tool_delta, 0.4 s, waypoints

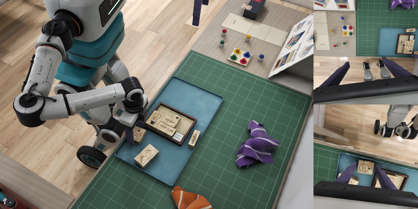R -78 1009 630, 0 100 0, 42 0 91, 75. L 171 746 1014, 0 100 0, -35 0 -94, 128. Camera 1865, 0 80 60, 100 0 0

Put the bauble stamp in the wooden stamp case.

R500500499500500501474 L500500500
